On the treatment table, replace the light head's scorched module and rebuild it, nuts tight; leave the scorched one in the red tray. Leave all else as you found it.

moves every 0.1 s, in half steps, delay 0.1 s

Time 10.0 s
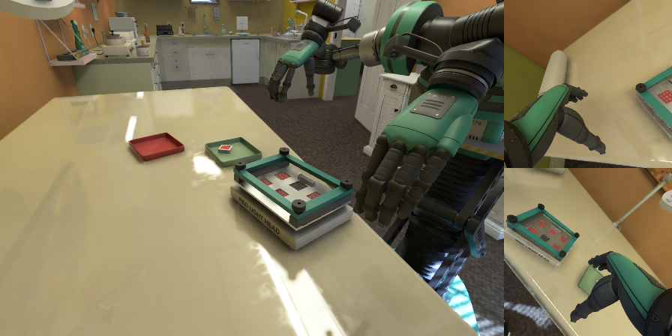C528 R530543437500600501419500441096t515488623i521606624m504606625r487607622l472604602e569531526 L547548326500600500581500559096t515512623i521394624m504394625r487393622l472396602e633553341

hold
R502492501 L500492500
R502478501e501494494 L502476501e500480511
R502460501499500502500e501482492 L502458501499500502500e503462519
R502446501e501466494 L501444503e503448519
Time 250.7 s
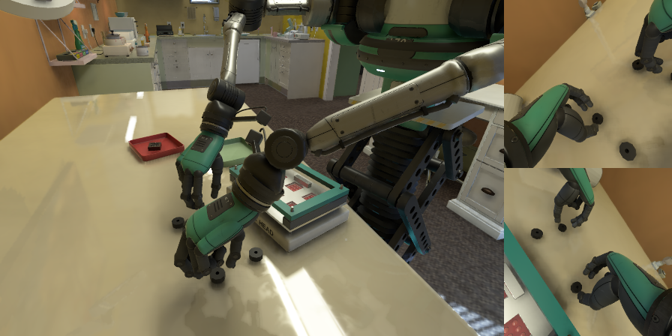C528 R476583372500600500447500415035t515522625i524572625m506572626r490540566l479539560e497491466 L486581325500600500597500525035t515478625i523428626m506428625r490460566l479461559e586498331

hold
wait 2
R502502501 L500502500
R503506502 L502504501
R505512503 L503510502
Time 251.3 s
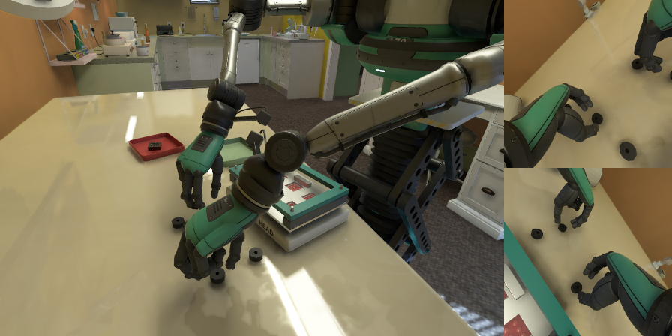C528 R476583372500600500447500415035t515522625i524572625m506572626r490540566l479539560e497491466 L486581324500600500597500524035t515478625i523428626m506428625r490460566l479461559e586498331

R508516503 L505514503
R506518502 L503516502
R506518502 L502514501
R502516501 L502512501
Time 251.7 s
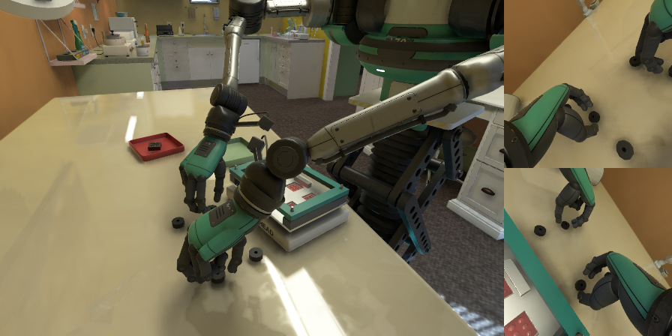C528 R477586373500600500447500415035t515522625i524572625m506572626r490540566l479539560e497493466 L486584325500600500597500524035t515478625i523428626m506428625r490460566l479461559e586499331

R500512500 L502510501
R500508500 L500508500
L500504500
hold
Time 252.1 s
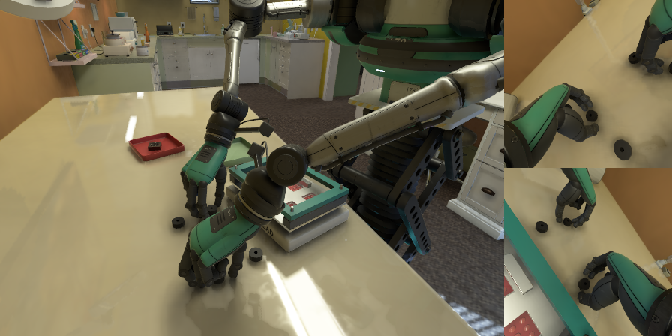C528 R478589373500600500447500415035t515522625i524572625m506572626r490540566l479539560e497495465 L487587325500600500597500524035t515478625i523428626m506428625r490460566l479461559e586501332

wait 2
Rt500506500i500495500m500494500 Lt500494500i500506500m500505500
Ri500490500
Rm500494500 Li500507500m500505500
Rt500505500i500495500m500494500 Lt500495500i500506500m500505500
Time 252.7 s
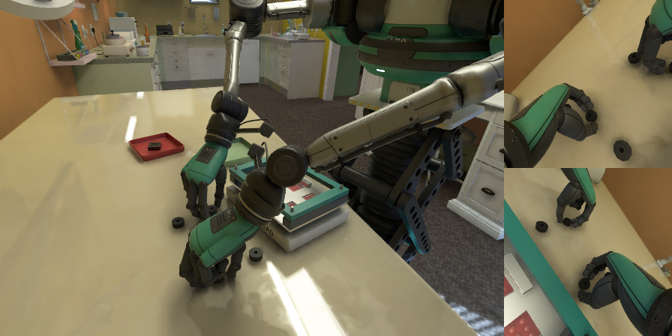C528 R478589373500600500447500415027t515526625i524568625m506567626r490540566l479539560e497495465 L486587325500600500597500525027t515474625i524432626m506432625r490460566l479461559e586501332

Rt500505500i500498500 Lt500495500m500505500
Rt500507498i500497499m500497498l500500499 Lt500496499i500504499m500502499
Rt501511496i499494498m500496497r500500497l501500497 Lt501487496i499508497m500505497r500500498l500499498
Rt501516494i499491497m499494496 Lt502479492i498512495m500508495r500500497l501500497
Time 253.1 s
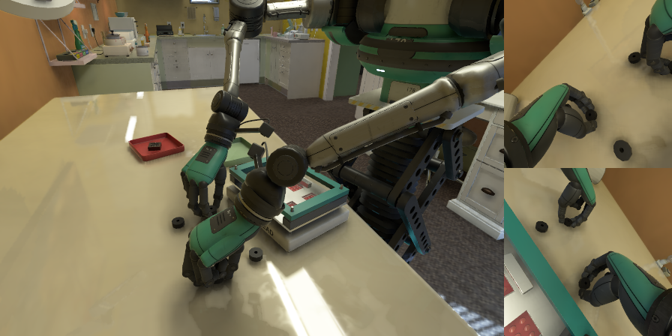C528 R478589373500600500447500415020t515529625i524563626m507563626r490540566l479539560e497495465 L486587325500600500597500525019t515471625i524436626m506437625r490460566l479461559e586501332

Rt502516495m499493497r500500497 L500498500t503477491i498513495m500509496l501499497
R502494501t502516495i498491497r500500497l501500497 L500494500r500500497l501499497
R502486501t502517495i498490497m500492497 L502486501500496500500t502486496i498510497m500505499r500500497
R503474502i498489497r500500497 L502474501500488500500l500500498
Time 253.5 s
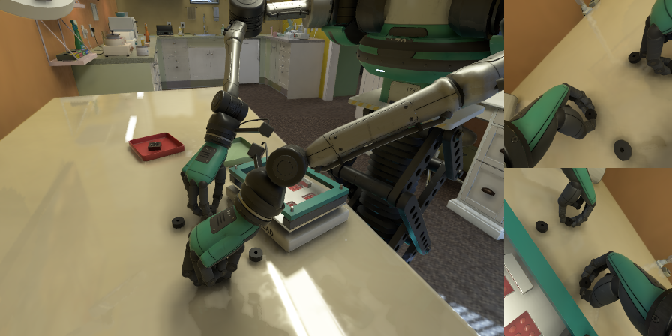C528 R478589373500600500447500415017t515531623i524563625m506562624r490540562l479539556e497495465 L486586325500600500597500524016t515468623i524437625m506438624r490460563l479460556e586501332

R507458505500502500500t503518495r500501497l500500498 L503460502500476500500r500500497l500500498
R509442509500504500500t503518494l500500498 L507442505498462499500l500500498
R514432515500506500500r500501497l500501498 L513432506498444499500t503484495i499511497m499506498r500499497l500499498
R524428522500506500500t503519494i497488496 L521426512498426499500t503481493i499512496m499507497l500499498
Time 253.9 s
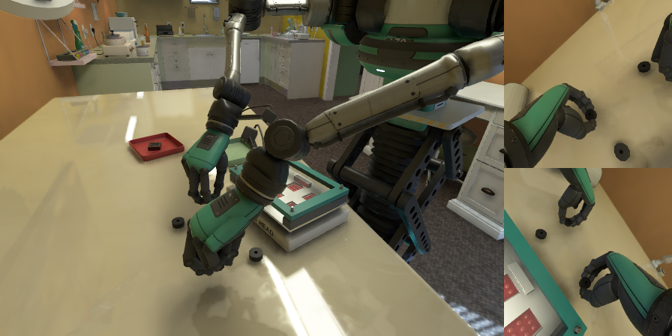C528 R479580374500600500446500416017t515531624i524562625m506562624r490540559l479539553e496490469 L487578326500600500591500541016t515469624i523437625m506438624r490460559l479460553e586494331

R535434530500506500500t503520493i497487495m500491497r500501498l500501499 L532430520498412499500t503479492i498513495m499508496e484450516
R546444539501506498500t503522492i497486495m500490497l500501499 L544438528498402499500t503478492i498514495r499499498l500499499e474456526
R556458549r499501499 L555454536498398499500e471470531
R568474557501502498500r499502499l500501499 L569468544498396499500r499499499e471482531
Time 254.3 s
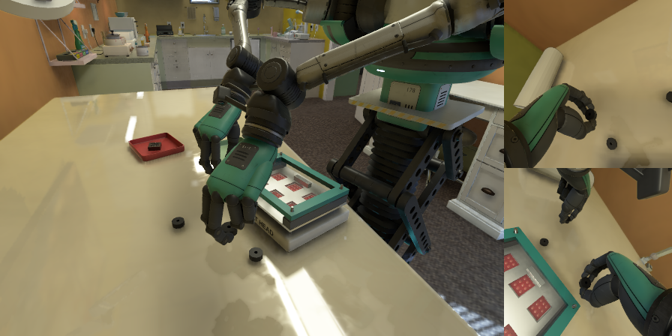C528 R486566380500600500442500419016t515531624i524562625m506562625r490541557l479540552e496483478 L494564330499600500550500586015t515468624i524437625m505439624r490459557l478459551e584484333

R576486563e506490551 L576482548500394497500
R579494568e508496552 L574490547500392497500
R578496567t504520493i498487495m500492496 L563494542500392497500
R574498562 L554496535501394498500
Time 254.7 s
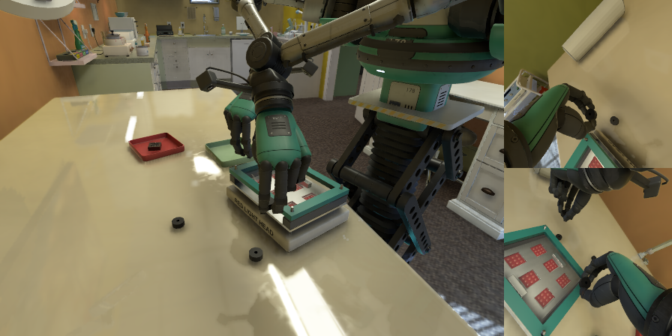C528 R501562393500600499441500419016t515531624i524562625m506562625r490543556l478541551e497481490 L509559340499600499475500597015t515469624i525437625m505439624r490458556l478458551e578482339

R564498552t503518494i498488496m500493497 L538498526501394498500
R551498543 L525500517501392498500
R537500531t503520493 L513502509501392498500
R523500519 L505502503501392498500
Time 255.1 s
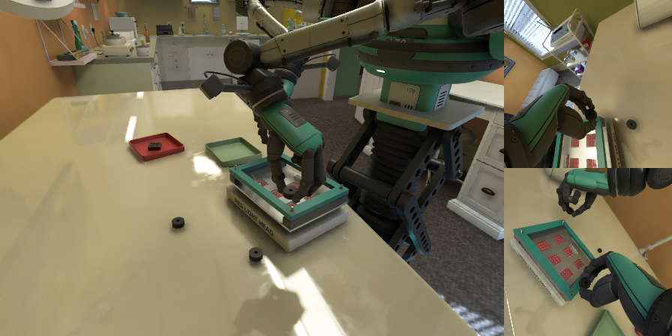C528 R515561404500600499441500419016t515531624i524562625m506562625r490543556l478541551e499483499 L517558345499600499414500550015t515469624i525437625m505439624r490458556l478458551e574489344

R512500511t503519494 L502500501503392500500
L502500501502392501500
L503500500499392502500
L503500500499394502500
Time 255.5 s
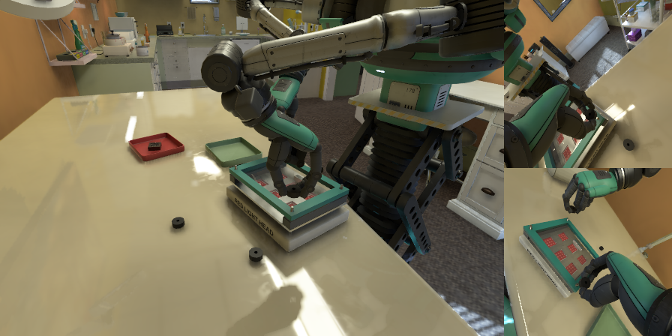C528 R518561407500600500441500419016t515531624i524562625m506562625r490543556l478541551e500483501 L518559346500600501404500473015t515469624i525437625m505439624r490458556l478458551e573496346

L501500498500394500500
L500500500500392500500e569502433
Rt503518494m500494498 L502500501499392502500
L503498502500392503500
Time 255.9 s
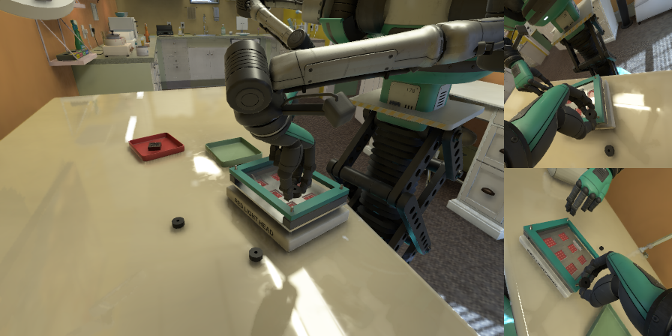C528 R518561407500600500441500419016t515531624i524562625m506562625r490543556l478541551e500483501 L518559346501600500452500412015t515469624i525437625m505439624r490458556l478458551e582498335

L503500502500392503500
L503498502499392504500
L502498504499398504500
L501498506500404503500e575470470
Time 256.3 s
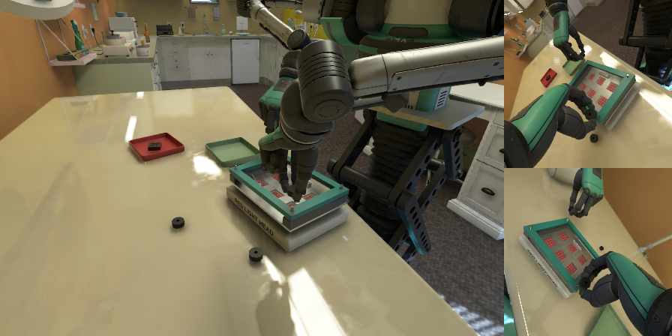C528 R518561407500600500441500419017t515531624i524562625m506562625r490543556l478541551e500483501 L518559345501600499530499405015t515469624i525437625m505439624r490458556l478458551e603497321

L501498506500418503500t504478492i496515495m500507498r500499499
L502498504500434503500
R500498500 L500498503500452503500
L500498503500468500500
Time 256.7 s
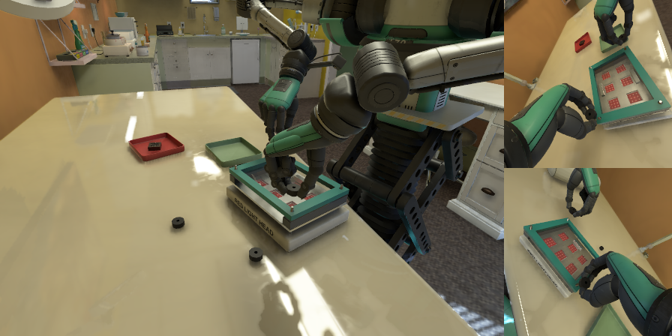C528 R518561407500600500441500419017t515531624i524562625m506562625r490543556l478541551e500483501 L518559346500600500580500440016t516469624i523437625m505439624r490457556l478458551e615491316

L502498501500482500500t502481494i499514496m501505498
Lt501485495i499512496m501503498
hold
L500500500t501486496m500503499
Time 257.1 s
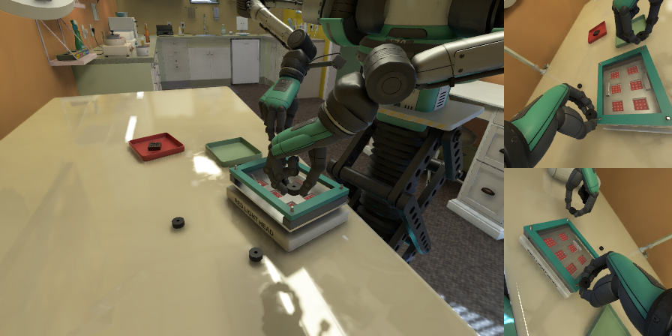C528 R518561407500600500441500419017t515531624i524562625m506562625r490543556l478541551e500483501 L518559346500600500589500454016t516469624i524437626m506439624r490457556l478458551e617488316

hold
hold
R500502500 L500504500
R501506498 L500508500t502484495i498511496m500504498
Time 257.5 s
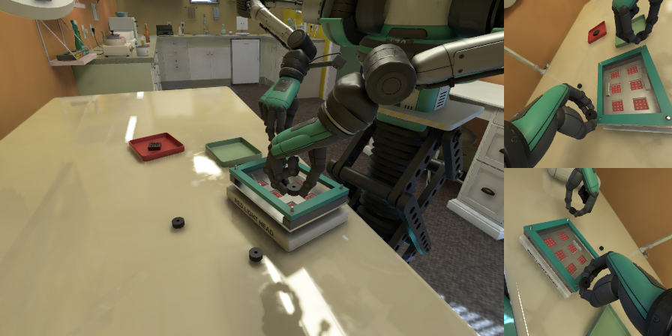C528 R518561407500600500441500419017t515531624i524562625m506562625r490543556l478541551e500483501 L518559346500600500588500453016t515469624i524437625m506438624r490457556l478458551e617488316

R502512497e496498488 L503514500
R501516496 L503518500
R500516497 L501520498
R500516500 L501518498
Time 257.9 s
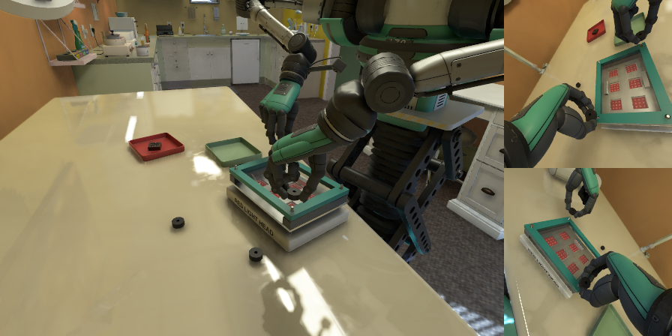C528 R518564406500600500441500419017t515531624i524562625m506562625r490543556l478541551e499483499 L518562346500600500588500453016t515469624i523437625m507439624r490457556l478458551e617489316

R500514500 L500514500
R500510500 L502512501
R500508500 L502508501
R500506500 L500506500
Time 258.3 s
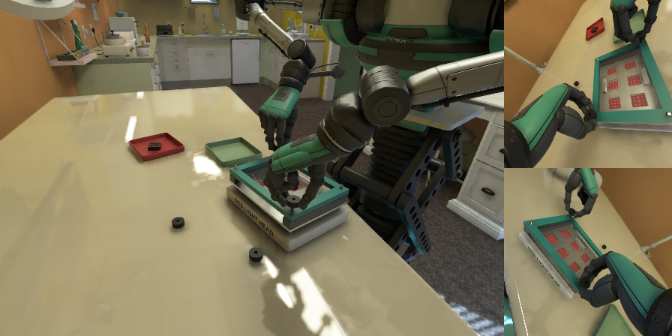C528 R518567406500600500441500419017t515531624i524562625m506562625r490543556l478541551e499485498 L518565346500600500588500453016t515469624i523437625m507439624r490457556l478458551e616491316

R500504500 L500506500
R500502500t504517494i497487495 Lt502483495
Lt503481493i498512496m499505498
Lt503483495i499511497m500504499
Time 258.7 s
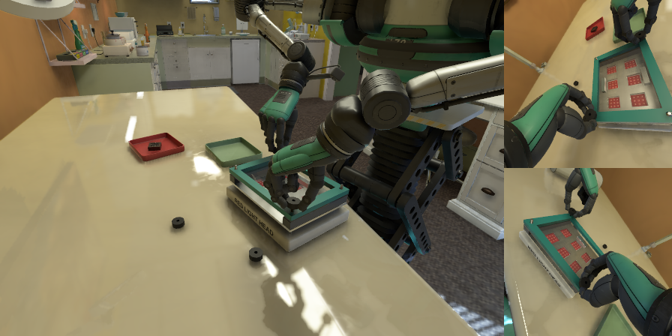C528 R518568406500600500441500419017t516531624i524562625m506562625r490543556l478541551e499486498 L518566346500600500588500453016t515469624i523437625m507438624r490457556l478458551e616491316

Rt503521493i497486495m500493497 Lt502485495m500503499
R502500501t503523492i497485494m500492496
hold
hold
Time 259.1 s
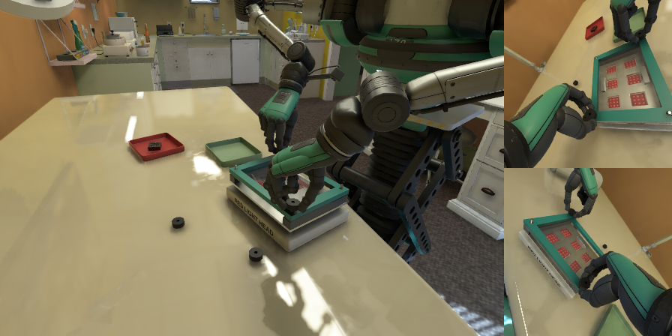C528 R518568406500600500441500419017t516530624i523562625m507562625r490543556l478541551e499486498 L518566345500600500588500453016t515469624i524437626m506438624r490457556l478458551e616491316

R501500498500502500500m499492497 L500502500500502500500
R501502498500504500500 L500502503500504500500
R501504498500506500500 L500504503500506500500
R500504500500512500500 L500504503500510500500
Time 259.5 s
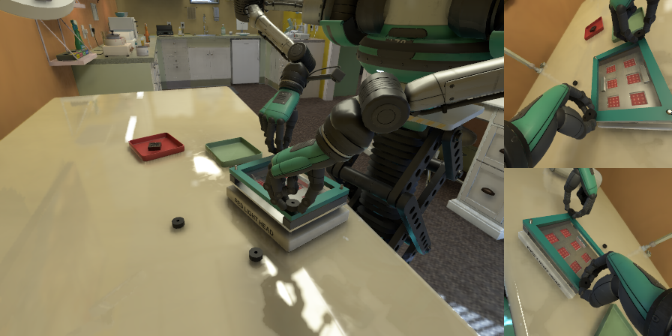C528 R518568406500600500440500420016t516530624i523561625m506561625r490543556l478541551e498486497 L518567345500600500588500452016t515469624i524437626m506438624r490457556l478458551e616492316

R500502500500524500500 L499502502500524500500t504483495i497512496m500506498
R501502498500540500500 L500502503500540500500t505480493i497513495m500507497
R498502499500570500500 L499502502500568500500t505482494i498512496m500506498
R498502499502596501500e488526399 L500502500501592498500t505479493i498513496
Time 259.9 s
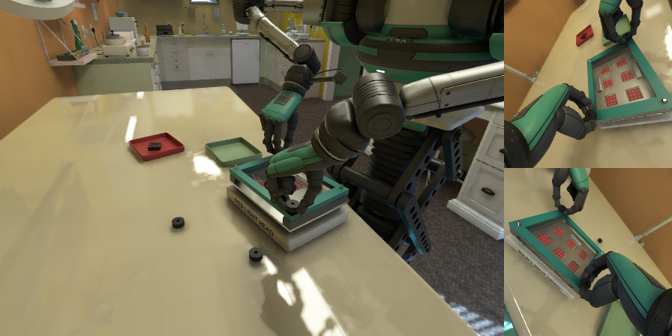C528 R518569406500600500427500432016t516530624i523561625m506561624r490543556l478541551e497488492 L518567346499600499578500437016t515469624i523438625m506439624r490457556l478458551e614495317

R498502499502608501500t502524491m500493497 L500502500501602498500t504477491i498514495m499506497
R497502498502610501500e505536396 L501502498501602498500t504477492
R498502499502612501500e511508398 L501502498500594500500
R497502500502612501500i498488496e517470399 L501502498498582499500
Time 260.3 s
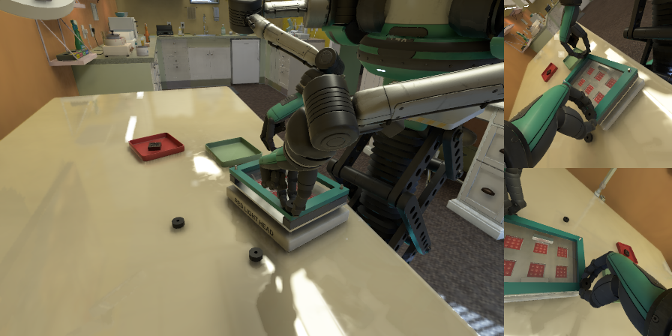C528 R518569406501600500400501500016t515530624i523560624m506561624r490543556l478541551e496494472 L518567346499600500518501402016t516469624i523437626m506439624r490457556l478458551e599501323

R497502500502612501500e520452416 L500502497498572499500
R497500500502614501500e520452436 L501502496498566499500
R496500499500614500500 L501502496498564499500
R496502499500614500500 L501502496498564499500t503481493i498514495m500506498
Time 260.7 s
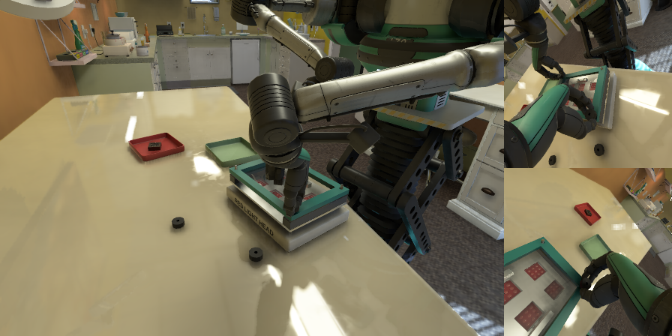C528 R519569406500600500432500573016t514530624i523560625m505561624r490543556l478541551e500487454 L518567346499600501463501407016t515468624i523436625m506438624r490457556l478458551e585502333

R496502499500612500500 L501502496498564499500t504479492i498515494m500507497
R498500499500612500500t506523492 L501502496498562499500
R498500499498614499500 L499502494498562499500
R498500499498614499500 L499502494497564500500i499515495m500507498
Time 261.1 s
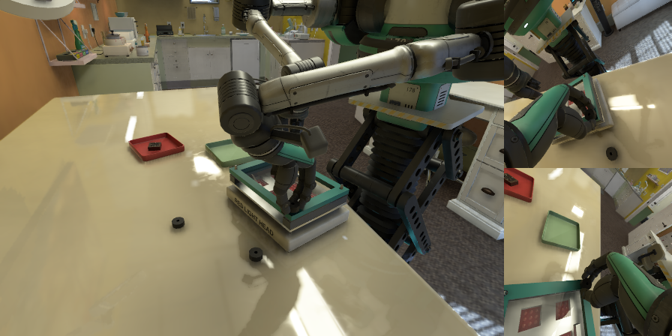C528 R519569406499600500508500600016t512531624i523561625m505562625r490543556l478541551e500492454 L518567347500600502425501434016t515468624i523437625m505438624r490457556l478458551e575502343

R497500498498612499500 L500500493497564500500
R497500498498612499500t506522492e486508566 L500500493498562499500
R497500498498612499500 L500502493498562499500
R497500498498614499500t506521493 L500502493499562502500
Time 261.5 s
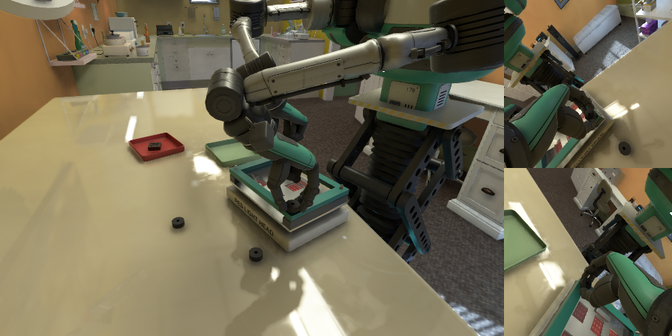C528 R519569406500600500579500562016t514531624i523561625m505562625r490543556l478541551e497496465 L518567347501600501403501475015t514468623i524437625m505438624r490457556l478458551e571500348

R500500497498614499500 L500502493499564502500
R500500497498614499500 L501502491499564502500
R498500499498612499500 L499502492499566502500
R498500499498612499500t502521493i498486495m501494498 L499502492499572502500
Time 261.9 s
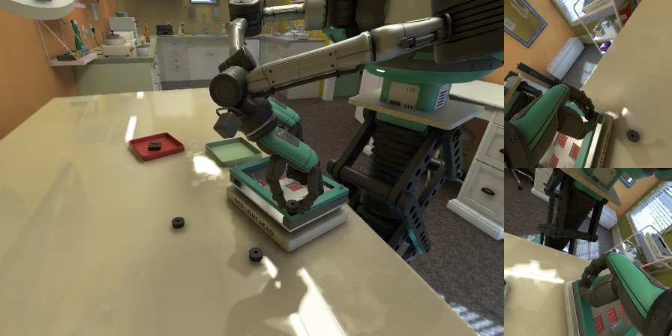C528 R519569406500600501599500483016t516531624i523562625m505561624r490543556l478541551e496497485 L518567347501600501402500522015t514468623i524437625m505438624r490457556l478458551e572497347

R498498499500606500500e519480584 L499502492499578502500
R498494499500598500500 L499500492499584502500
R500492497497582500500t503519494i498487495 L499502492502592501500
R500488497496560499500t503518494 L497502493502602501500t507477492
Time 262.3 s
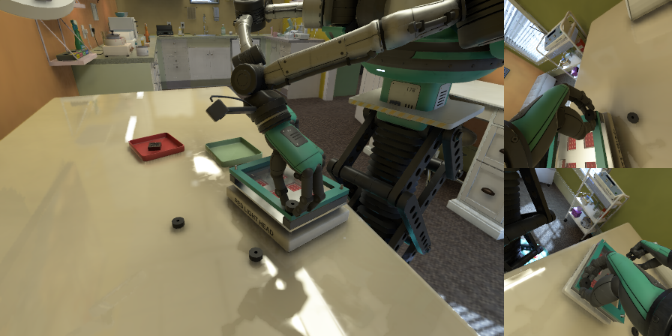C528 R518569406500600502559501419016t515531624i523562625m506563625r490543556l478541551e500493502 L518567347501600500430501571016t513469623i524438625m505439624r490457556l478458551e575491343

R501488496498536499500t503517495i498488496m500494498 L499500494500608503500e545466453
R501490496t503516495i498489496m500494498 L498502496500608503500
Rt503515495m500495498 L500502497502608501500
Rt503514495i498490496 L500500500503610502500
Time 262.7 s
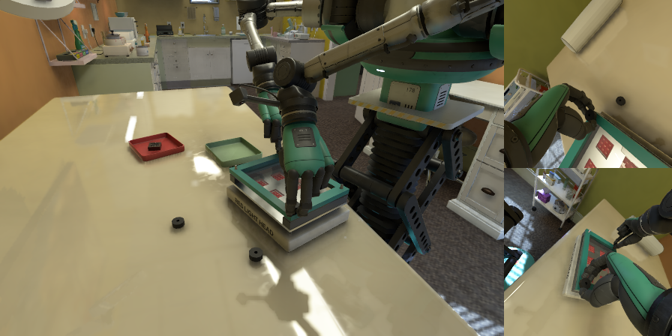C528 R518568406501600501533500405017t515530624i524561625m507563626r490543556l478541551e501492506 L518567346501600499499501600016t515470624i524439625m505440624r490457556l478458551e584483333

Rt503514496m500496498 L499498502503610502500
Rt503515496 L500496503503606502500
Rt503520494i498488496m500494498 L501492506503588502500e568498465
Rt503522492i498488495m500493497 L501490506502564501500e557510471
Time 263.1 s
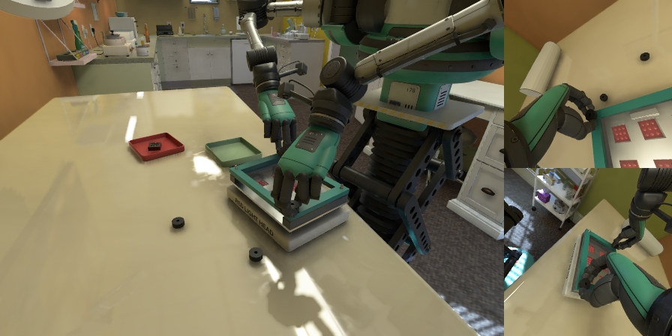C528 R518568406500600501533500406018t516529624i523561625m507562625r490543556l478541551e502492506 L518567345501600499571500571016t516470624i524438625m505440624r490457556l478458551e599478324

Ri498489496m499494498e499490502 L499488504500536503500t503478492i497514495m500505498
Rt502522493i498488496m499494498 L499490504500514503500t503479493
Rt501521493 Lt502480493i498513495m501504497
Rt501519494m500494498 L499490504502500501500t502482494m501504498
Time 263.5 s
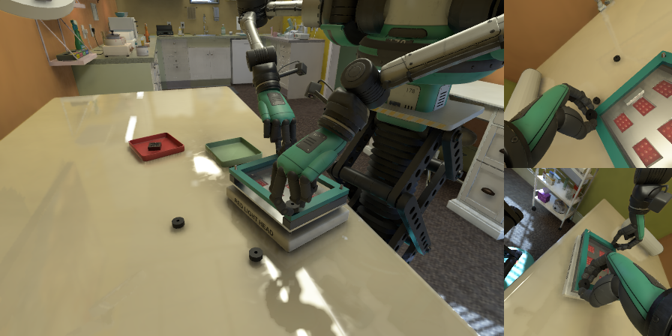C528 R518568406500600501533500406017t516529624i523561625m506562625r490543556l478541551e501491506 L518567345500600499589500546016t516469624i523437625m505439625r490457556l478458551e606479320

Rt501517495i498489496m500495498 Li498513496
Rt501514496i499492497m500497499 Lt503483495i498512496
Rt500507499i499496499m500499500 L499490504502498501500t501492498i499505499m500502499
R500494500t500501500i500501500m500501500 L499492504502496501500t501500500i501500500m499500500
